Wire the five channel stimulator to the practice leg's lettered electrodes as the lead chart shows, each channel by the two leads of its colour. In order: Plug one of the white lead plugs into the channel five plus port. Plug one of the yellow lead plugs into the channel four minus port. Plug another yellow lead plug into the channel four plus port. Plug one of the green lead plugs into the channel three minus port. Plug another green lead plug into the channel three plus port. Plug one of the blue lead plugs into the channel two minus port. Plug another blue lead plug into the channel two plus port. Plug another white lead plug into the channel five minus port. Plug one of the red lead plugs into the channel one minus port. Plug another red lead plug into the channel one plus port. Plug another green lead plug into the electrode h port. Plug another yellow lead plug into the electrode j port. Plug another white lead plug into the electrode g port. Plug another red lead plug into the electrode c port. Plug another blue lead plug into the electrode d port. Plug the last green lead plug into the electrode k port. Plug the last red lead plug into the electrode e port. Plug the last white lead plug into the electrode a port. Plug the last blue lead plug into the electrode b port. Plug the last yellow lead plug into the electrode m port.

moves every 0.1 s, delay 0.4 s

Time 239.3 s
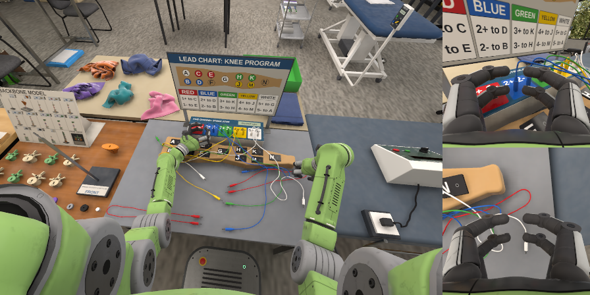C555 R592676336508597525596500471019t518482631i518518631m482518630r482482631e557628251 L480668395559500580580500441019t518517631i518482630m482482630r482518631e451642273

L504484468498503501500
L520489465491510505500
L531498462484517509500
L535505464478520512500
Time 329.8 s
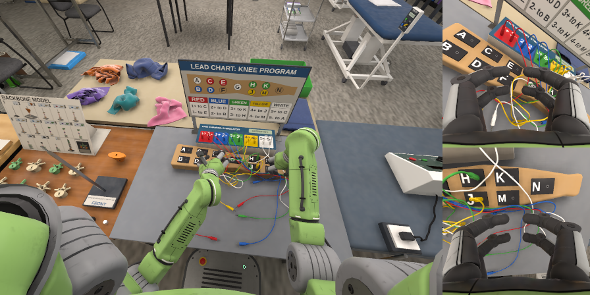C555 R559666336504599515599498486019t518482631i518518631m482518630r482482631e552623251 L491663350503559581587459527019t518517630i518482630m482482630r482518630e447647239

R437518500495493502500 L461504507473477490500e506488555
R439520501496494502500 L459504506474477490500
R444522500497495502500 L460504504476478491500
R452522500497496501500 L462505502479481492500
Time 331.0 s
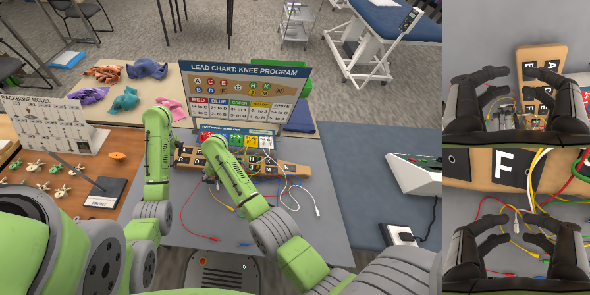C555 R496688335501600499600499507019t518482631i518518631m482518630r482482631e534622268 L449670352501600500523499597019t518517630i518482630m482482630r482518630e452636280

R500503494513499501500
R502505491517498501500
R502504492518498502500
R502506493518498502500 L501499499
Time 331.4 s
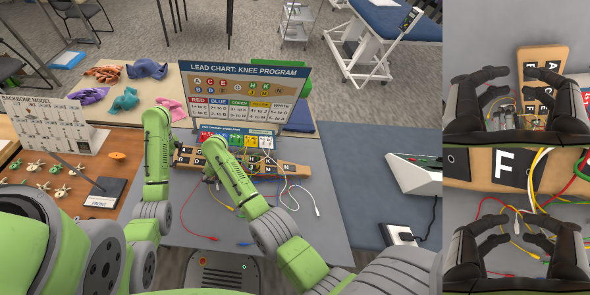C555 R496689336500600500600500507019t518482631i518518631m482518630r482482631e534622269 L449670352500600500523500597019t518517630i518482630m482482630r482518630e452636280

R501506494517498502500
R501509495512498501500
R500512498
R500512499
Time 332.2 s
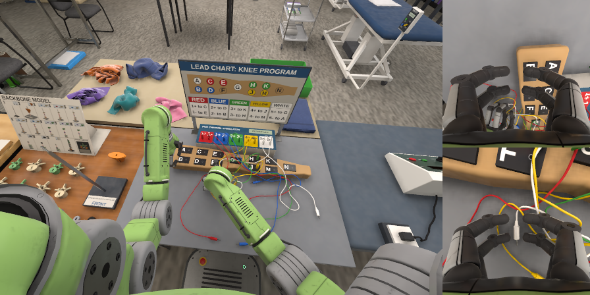C555 R496694333496593537599500512019t518482631i518518631m482518630r482482631e544633248 L449670353500600500523500597019t518517630i518482630m482482630r482518630e452635281

R501503501m500500501
hold
hold
hold
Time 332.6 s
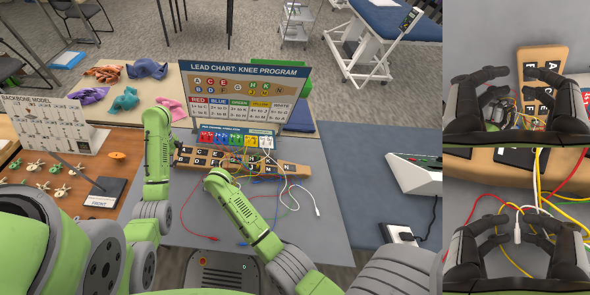C555 R496696334496593537599500512019t518482631i518518631m482518630r482483630e544633248 L449670353500600500523500597019t518517630i518482630m482482630r482518630e452635281

Rm500501502r500498502
hold
hold
Rt500504500i500495500m500497501r500503501
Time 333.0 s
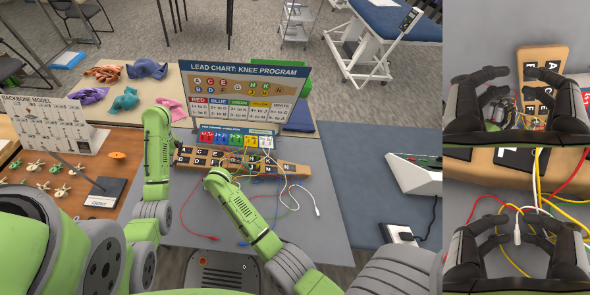C555 R496696335496593537599500512019t518482631i518518631m482517630r482483630e544633249 L449670353500600500523500597019t518517630i518482630m482482630r482518630e452635281

Rt500505500m500496501r500504501
Rt500505500i500495500m500496501r500504501
Rt500504500i500495500m500496501r500504501
Rt500503500i500495500m500496501r500504501
Rt500503500i500495500m500496501r500504501
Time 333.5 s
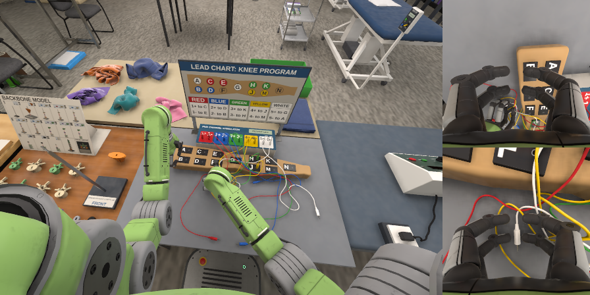C555 R496696335496593537599500512015t518485631i518516631m482516630r482484630e544633249 L449670353500600500523500597019t518517630i518482630m482482630r482518630e452635281

Rt500503500i500495500m500501501r500499501
Rt500504500i500495500
Rt500504500i500495500
Rt500504500i500494500
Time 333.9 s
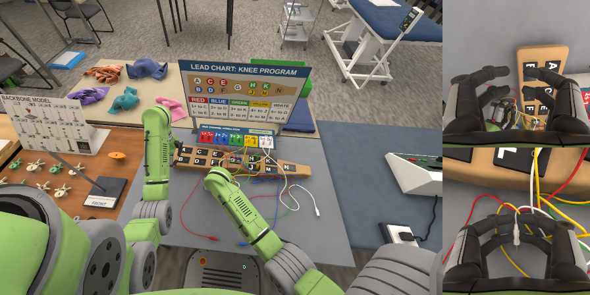C555 R496696335496593537599500512004t518490631i518510631m482512630r482488630e544633249 L449670353500600500523500597019t518517630i518482630m482482630r482518630e452635281

Rt500505499i500494499
Rt500505499r500499501
Rt500506499
Rt500503497i500494496m500498500r500502500
Rt500509493i500484490m500489495r500511495
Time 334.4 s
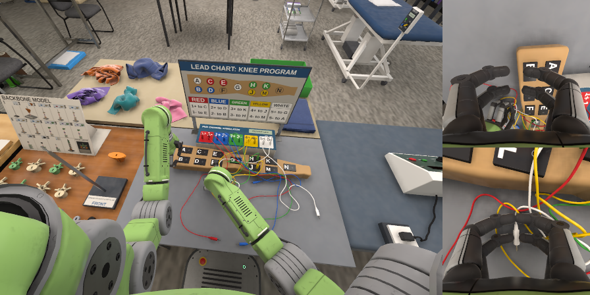C555 R496696335496593537599500512000t518493632i518505633m482512630r482488630e544633249 L449670353500600500523500597019t518517630i518482630m482482630r482518630e452635281

Rt500515487i500475480m500480487r500520487
Rt500520483i500469472m500473480r500527480
Rt500520483
hold
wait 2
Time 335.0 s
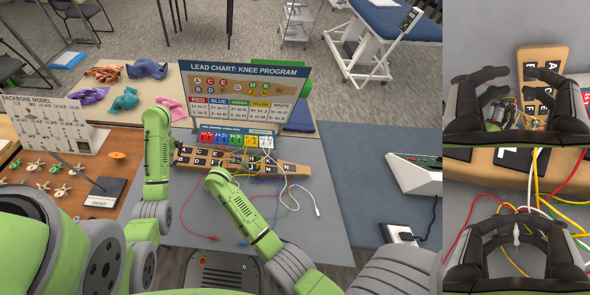C555 R496696335496593537599500512000t518495631i518504632m482511629r482489629e544633249 L449670353500600500523500597019t518517630i518482630m482482630r482518630e452635281

hold
R502500497500499500500
R503498495500497500500
R503497492499495500500
R503496490498495500500r500527479
R504498488495495499500m500473479
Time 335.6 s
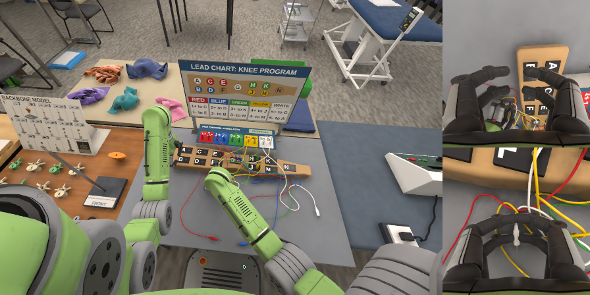C555 R496696335496593537599500512000t518495631i518504632m482511630r482489630e544633249 L449670353500600500523500597019t518517630i518482630m482482630r482518630e452635281

R504501487492494498500
R503502488488494497500
R503504488485494496500
R503504489484495496500
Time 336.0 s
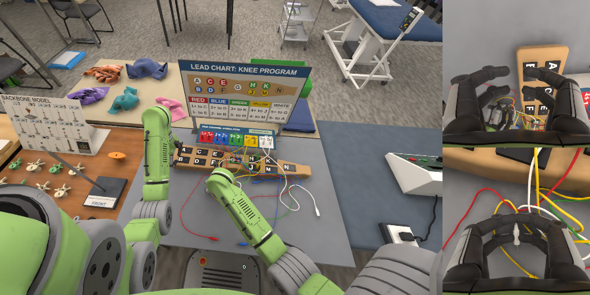C555 R497695331494594535598500518000t518495631i518504632m482511630r482489630e545633246 L449670353500600500523500597019t518517630i518482630m482482630r482518630e452635281

R503504490484496496500
R502503493487497497500
R502502496491499497500
R502502497495500498500
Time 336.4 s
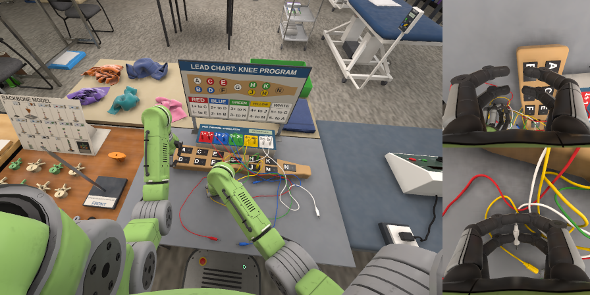C555 R498697326496598517596500527000t518495631i518504632m482510630r482490630e544631250 L449670353500600500523500597019t518517630i518482630m482482630r482518630e452635281

hold
R501503498
hold
hold
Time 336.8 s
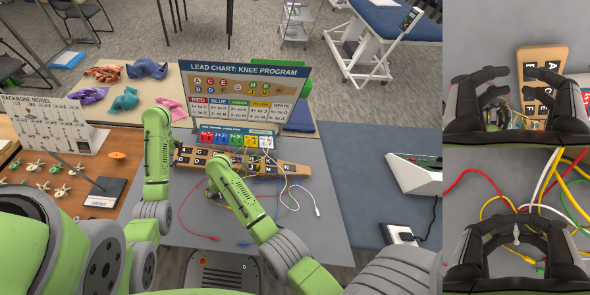C555 R499697323500600501595500530000t518495631i518504632m482510630r482490630e540628257 L449670353500600500523500597019t518517630i518482630m482482630r482518630e452635281

hold
hold
hold
R500499499500500500500
hold
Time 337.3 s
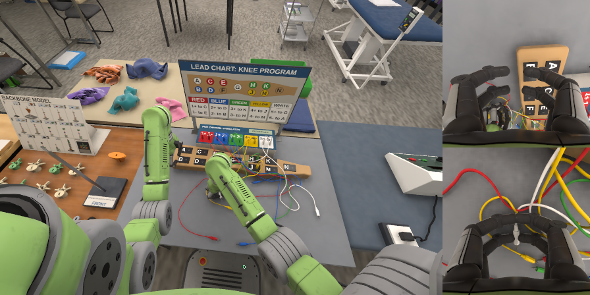C555 R499698324500600500595500530000t518495631i518504631m482510630r482490630e539628258 L449670353500600500523500597019t518517630i518482630m482482630r482518630e452635281

hold
hold
hold
hold
hold
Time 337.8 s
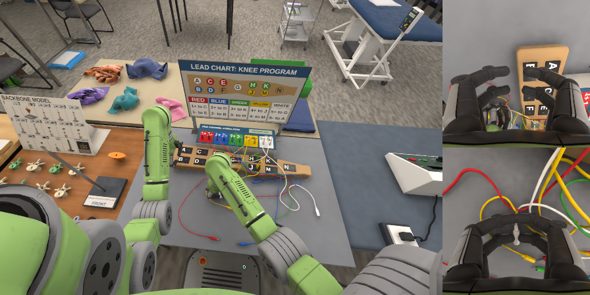C555 R499697323500600500595500530000t518495631i518504632m482510630r482490630e539628258 L449670353500600500523500597019t518517630i518482630m482482630r482518630e452635281

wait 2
Rt500519484i500471474m500475480r500526480
Rt500511490i500481483m500482487r500518487
Rt500497498i500499495m500497497r500504497
Rt500488500i500512499m500507501r500494501
Ri500515500m500508501r500492501
Rt500492501m500508501r500492501
Ri500506501m500504500r500496500
Ri500501501m500501500r500499500
Rm500499500
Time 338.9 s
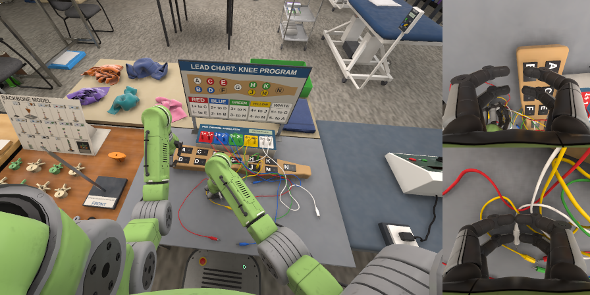C555 R499697323500600500595500530006t518488630i518509629m482513630r482487630e539628258 L449670353500600500523500597019t518517630i518482630m482482630r482518630e452635281

hold
hold
R501499499
R501499500
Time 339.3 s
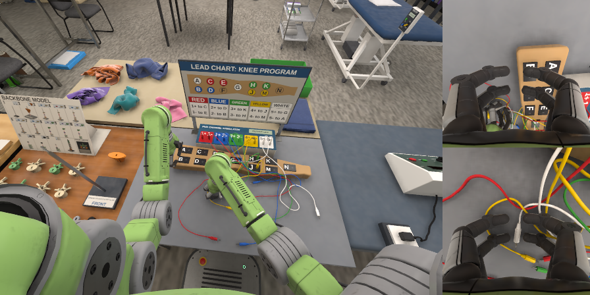C555 R499697323500600500595500530019t518482630i518518631m482518630r482482631e539628258 L449670353500600500523500597019t518517630i518482630m482482630r482518630e452635281

R500501502
R499503504
R500504503
R500504500
Ri500501501
hold
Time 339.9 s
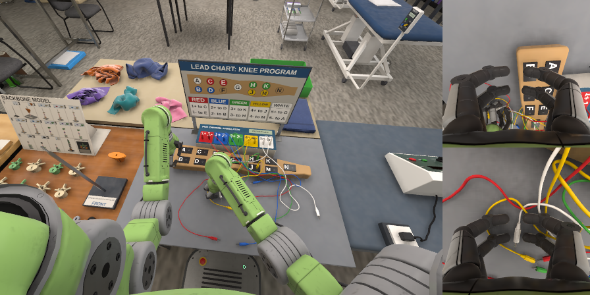C555 R499697324500600500595500530019t518482630i518517631m482518631r482482631e539628258 L449670353500600500523500597019t518517630i518482630m482482630r482518630e452635281

Ri500501502
hold
Ri500502502
hold
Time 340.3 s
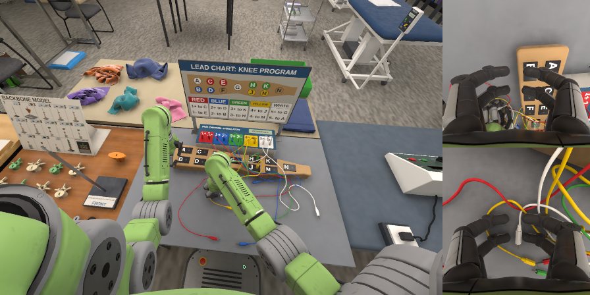C555 R499698325500600501595500530018t518482630i518517629m482518630r482482630e539628259 L449670353500600500523500597019t518517630i518482630m482482630r482518630e452635281

R501503499t500503500i500498502m500497500r500503500
R502503502t500505500i500496501m500495500r500505500
R503503504
Rt500504500i500497501m500495500r500505500
Ri500497502m500496501r500504501
Rt500503500i500497502m500500501r500500501
Rt500503500m500501500r500499500
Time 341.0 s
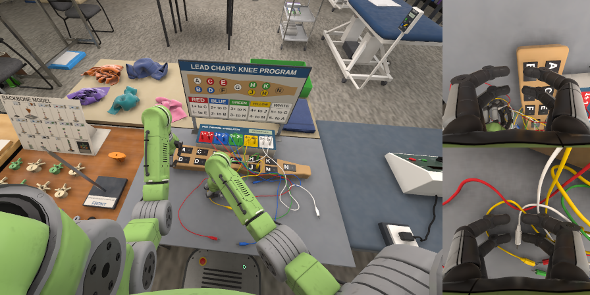C555 R499698326500600501595500530014t518485630i518515629m482515630r482485630e538628260 L449670353500600500523500597019t518517630i518482630m482482630r482518630e452635281

Rt500504500i500501501
Rt500504500
Rt500504500
Rt500504500
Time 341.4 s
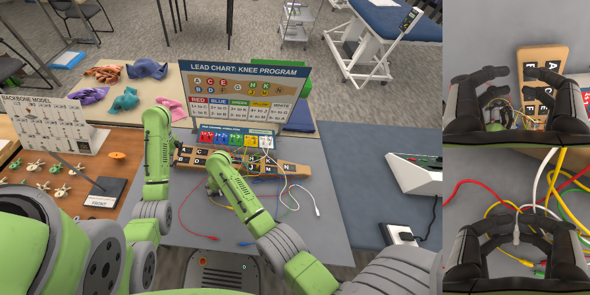C555 R499698327500600501595500530006t518489630i518511630m482512631r482488631e538628260 L449670353500600500523500597019t518517630i518482630m482482630r482518630e452635281

Rt500504500
hold
hold
Rt500506495i500490495m500488494r500512494
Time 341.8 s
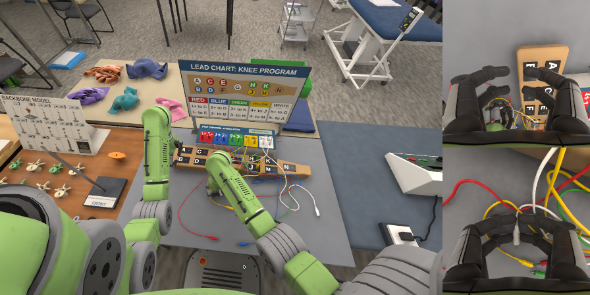C555 R499698327500600501595500530001t518494630i518511629m482513630r482487630e538628260 L449670353500600500523500597019t518517630i518482630m482482630r482518630e452635281

Rt500512490i500480488m500478486r500522486
Rt500517485i500474481m500473479r500527480
Rm500474480
Ri500475482m500474481
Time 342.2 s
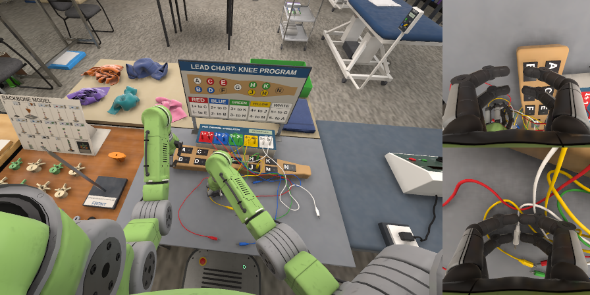C555 R499698327500600501595500530000t518497631i518511629m482513630r482487630e538628260 L449670353500600500523500597019t518517630i518482630m482482630r482518630e452635281

hold
hold
Rt500517485
hold
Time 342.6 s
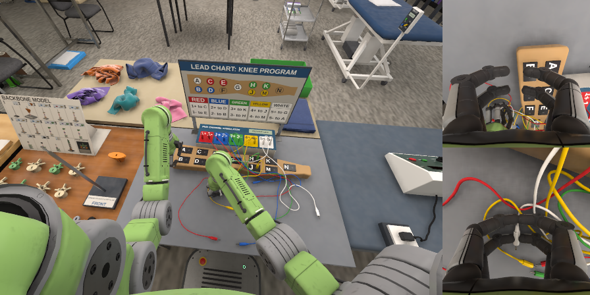C555 R499698327500600501595500530000t518498630i518509628m482510629r482490629e538628260 L449670353500600500523500597019t518517630i518482630m482482630r482518630e452635281

hold
R501498498
R501493498
R501484499i500475482
R501476500
R504468504500502502500
R507465508501504506500t500518484i500475481r500526481
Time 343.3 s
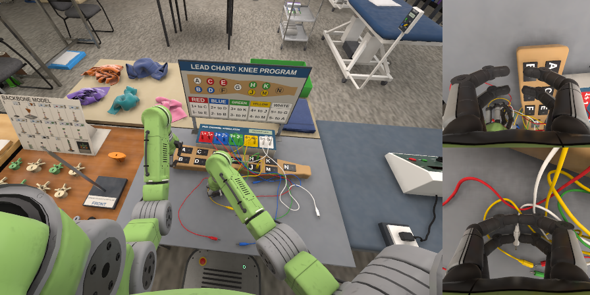C555 R499698326500600501595500530000t518498630i518509628m482510629r482490629e539628260 L449670353500600500523500597019t518517630i518482630m482482630r482518630e452635281

R511467513506505516500m500474481
R514473515511506525500
R516479515518507528500
R515483514524507527500i500475481
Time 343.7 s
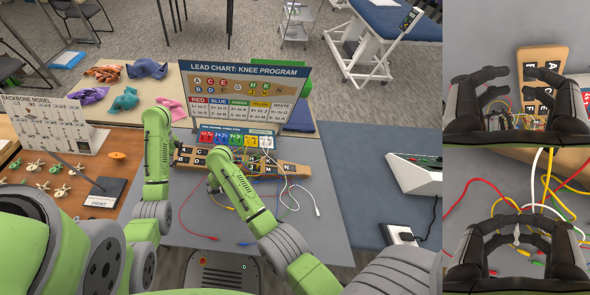C555 R500689327499600501596501529000t518498630i518509629m482510629r482490629e539625259 L449670353500600500523500597019t518517630i518482630m482482630r482518630e452635281

R513487512529507523500
R512489512532508519500
R511491513535508515500
R511492514537509510500
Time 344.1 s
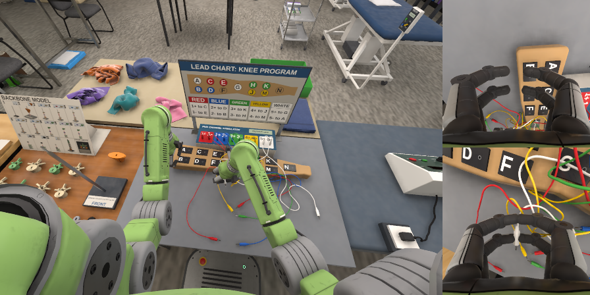C555 R504677334470594517594526523000t518498630i518508629m482510629r482490629e547626250 L449670352500600500523500597019t518517630i518482630m482482630r482518630e452635280

R511492514538511506500
R511493514537513503500
R513495515534516499500
R512496516531519496500
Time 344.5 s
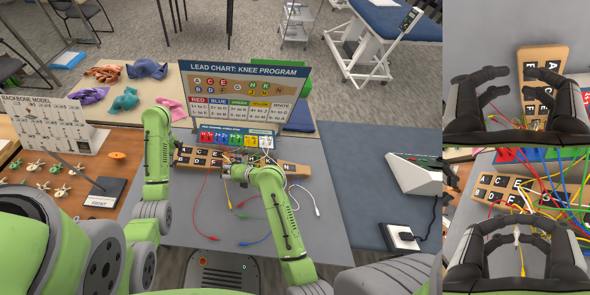C555 R508671341450565557586541529000t518498630i518509629m482510629r482490629e553633229 L449670353500600500523500597019t518517630i518482630m482482630r482518630e452635281

R507496513525518494500
R505496510516517494500
R507499510510517494500
R507500511509517493500
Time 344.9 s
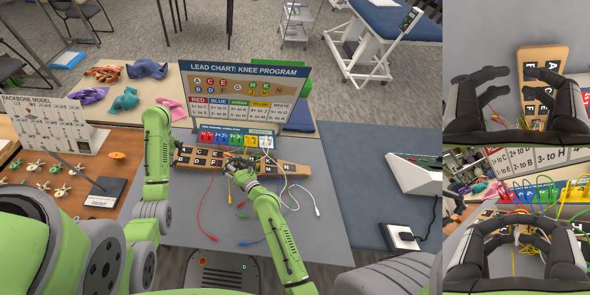C555 R513667349461526588590529532000t518498630i518509629m482510629r482490629e556638219 L449670353500600500523500597019t518517630i518482630m482482630r482518630e452635281

R507501513506521492500
R508504515501524491500
R507510512498520492500
R505515509498513495500
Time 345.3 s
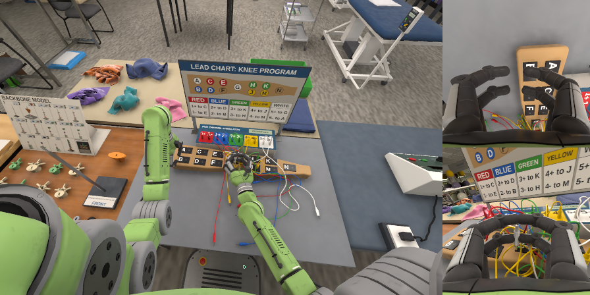C555 R517665354485503599598514514000t518498630i518509629m482510629r482490629e556633228 L449670353500600500523500597019t518517630i518482630m482482630r482518630e452635281

R503511504498506498500
R501504501
R501500499500501500500
hold
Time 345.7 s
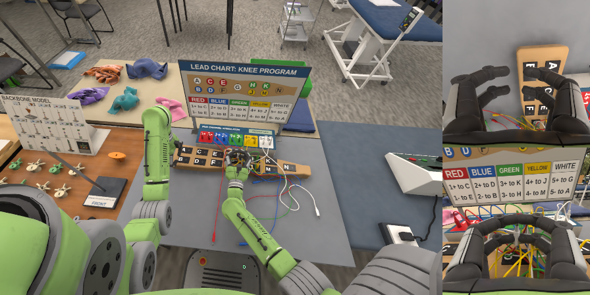C555 R521667360515499599599502485000t518499630i518509629m482510629r482490629e550633240 L449670353500600500523500597019t518517630i518482630m482482630r482518630e452635281

R500499499500500500500
hold
hold
hold
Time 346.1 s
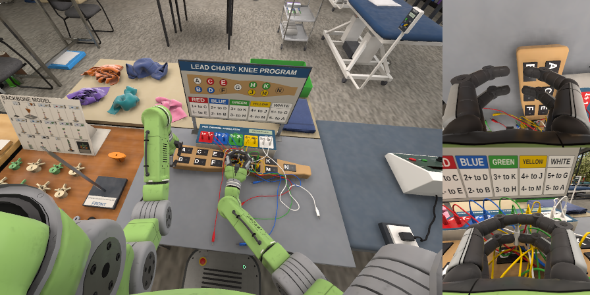C555 R522670361521500598598500479000t518499630i518509629m482510629r482490629e547633244 L449670353500600500523500597019t518517630i518482630m482482630r482518630e452635281

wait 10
R499491496501496501500
R497484492502492503500
R495485488502485506500
R493491485501478509500
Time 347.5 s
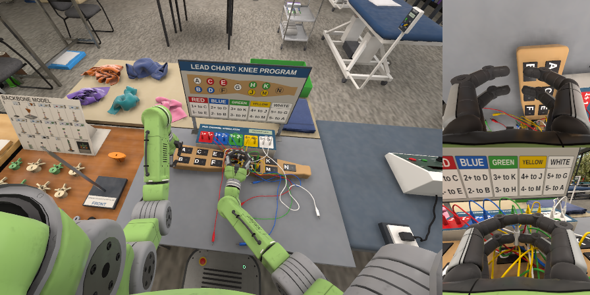C555 R522670361521500598598500479000t518499630i518509629m482510629r482490629e547633244 L449670353500600500523500597019t518517630i518482630m482482630r482518630e452635281

R493497483497477509500
R493500483493479508500
R492501485491480508500
R493503486487482507500
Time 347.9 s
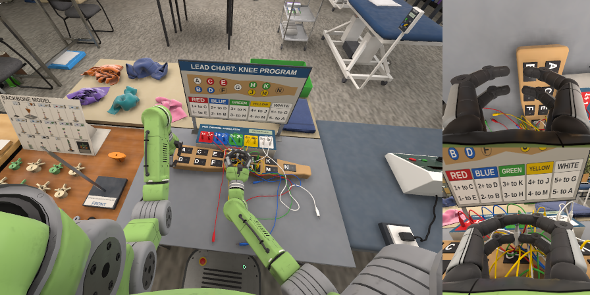C555 R520665358505499600600506495000t518499630i518509629m482510629r482490629e552632237 L449670353500600500523500597019t518517630i518482630m482482630r482518630e452635281

R495505487482486505500
R494503487480487503500
R491502486476486503500e493505498
R489504485470486501500e491501511
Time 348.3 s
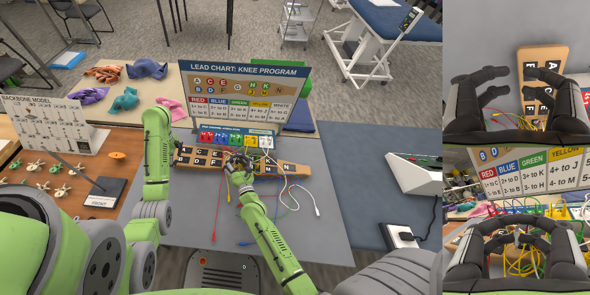C555 R515665352474508596595520524000t518499630i518509629m482510629r482490629e557634225 L449670353500600500523500597019t518517630i518482630m482482630r482518630e452635281

R489506485465487498500
R490507486463489494500
R490508486464491489500
R490508486465492485500
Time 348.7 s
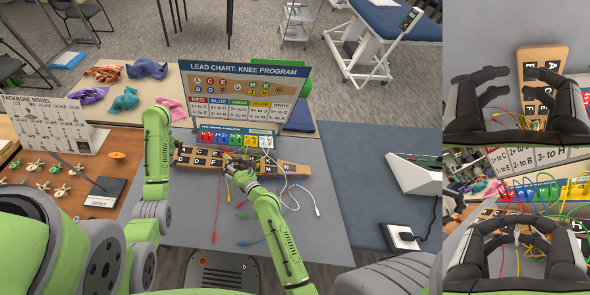C555 R512668346456535582588534533000t518499630i518509629m482510629r482490629e556638219 L449669353500600500523500597019t518517630i518482630m482482630r482518630e452635281

R489511486467492481500
R488512486470493476500t500517485
R486515485475493472500
R485519483481492470500
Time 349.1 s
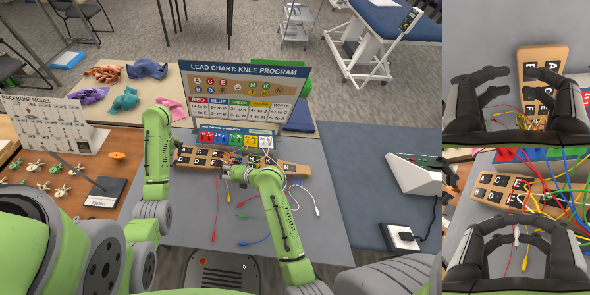C555 R507673339452574547588540527000t518499630i518509629m482510629r482490629e553636231 L449670353500600500523500597019t518517630i518482630m482482630r482518630e452635281

R486525483488493475500
R489531485494495485500
R494533490497497494500
R498530495499498498500
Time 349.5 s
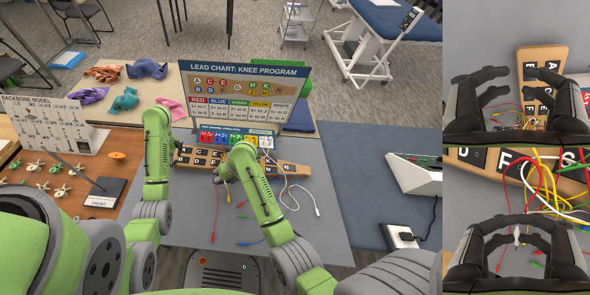C555 R503680331481598509596517524000t518499630i518509629m482510629r482490629e546629253 L449670353500600500523500597019t518517630i518482630m482482630r482518630e452635280

R501521498
R501512499501500501500
R500506499
hold
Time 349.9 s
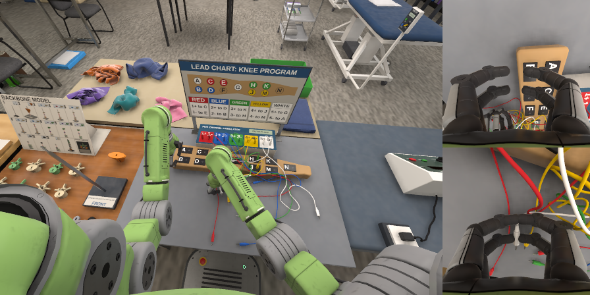C555 R500693326500600499596500529000t518499630i518509629m482510629r482490629e539628260 L449670353500600500523500597019t518517630i518482630m482482630r482518630e452635280

hold
hold
hold
hold
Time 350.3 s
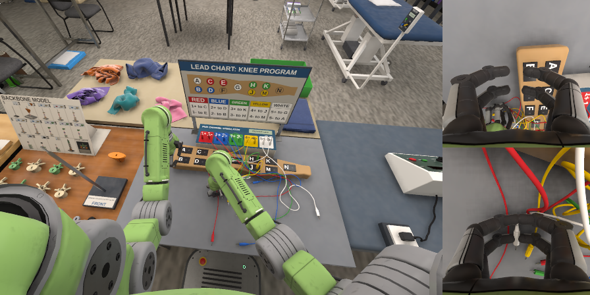C555 R499698326500600500596500530000t518499630i518509629m482510629r482490629e538630260 L449670353500600500523500597019t518517630i518482630m482482630r482518630e452635280

hold
hold
hold
Rt500514487i500478483m500477484r500523484
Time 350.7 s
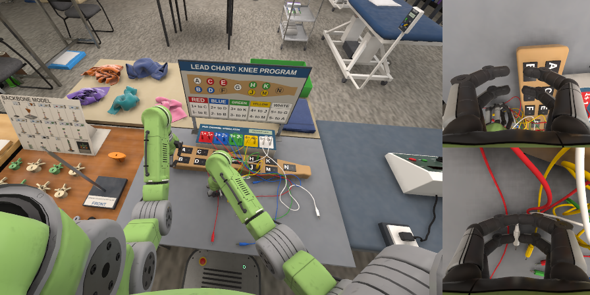C555 R499698326500600500596500530000t518499630i518509629m482510629r482490629e538630260 L449670353500600500523500597019t518517630i518482630m482482630r482518630e452635281

Rt500501495i500490493m500489494r500511494
Rt500488500i500504500m500503500r500497500
Rt500484502i500509502m500507502r500493501
Rt500486503i500513503m500508501r500492501
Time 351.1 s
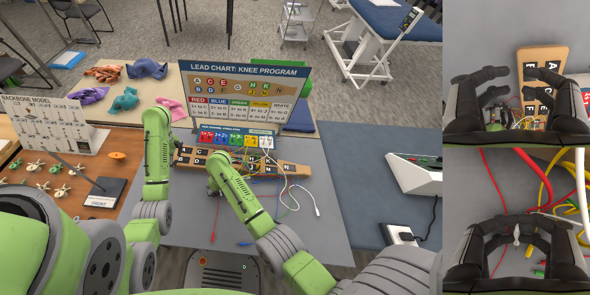C555 R499698326500600500596500530000t518499630i518509629m482510629r482490629e539630260 L449670353500600500523500597019t518517630i518482630m482482630r482518630e452635281

Rt500494501i500511504m500507502r500492502
Rt500498500i500509502m500503500
Rt501499500i500507503m500499500r500496501
Rt501500500m500499500r500498501
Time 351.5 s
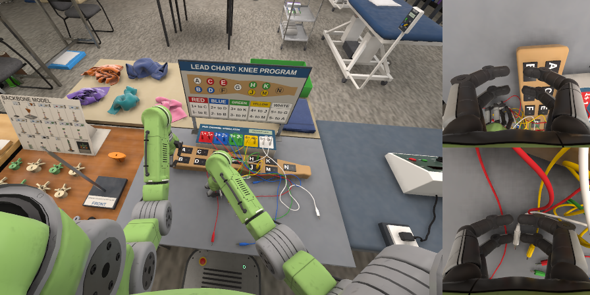C555 R499698326500600500595500530010t518486630i518512629m482514630r482486629e539630260 L449670353500600500523500597019t518517630i518482630m482482630r482518630e452635281

Rm500499500
Rt500501500i500504503r500500501
Rr500501500
hold
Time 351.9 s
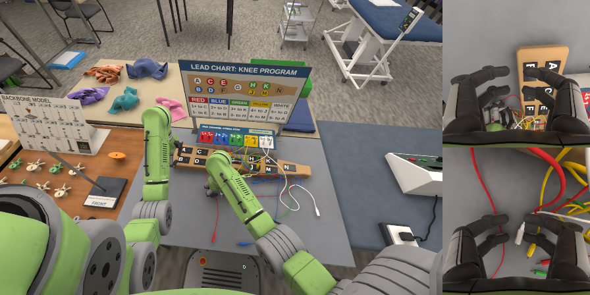C555 R499698326500600500595500530021t518482631i518519630m482518631r482480631e539630260 L449670353500600500523500597019t518517630i518482630m482482630r482518630e452635281

Ri500503503r500502500
R502498499
R502493499r500502499
R501487498i500502502
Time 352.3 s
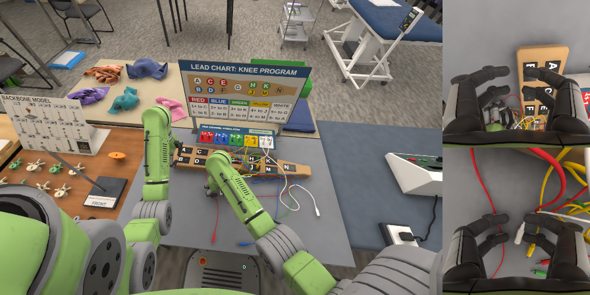C555 R499698326500600500595500530020t519483631i518519630m482518631r482480631e539630260 L449670353500600500523500597019t518517630i518482630m482482630r482518630e452635281

R501480497i500499500
R501475496i500497498
R501474496i500497498
R501476499e499495502
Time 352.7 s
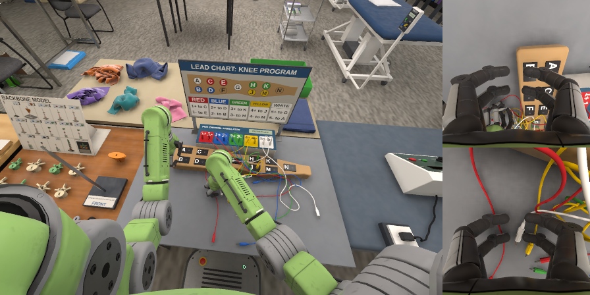C555 R500696326500600500595500530022t519483631i518521633m482518631r482482631e539630259 L449670353500600500523500597019t518517630i518482630m482482630r482518630e452635281

R500480502
R500487502
R500494501
hold
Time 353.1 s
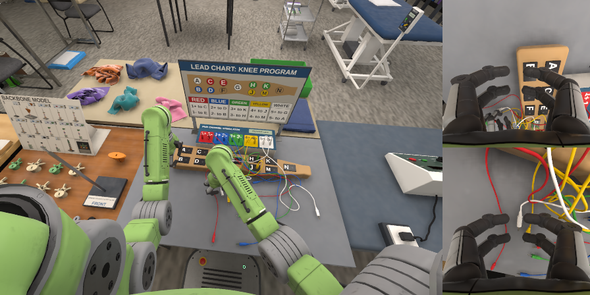C555 R500686325500600500595500530020t519483631i518519631m482518631r482482630e539627258 L449670353500600500523500597019t518517630i518482630m482482630r482518630e452635281

hold
hold
hold
hold
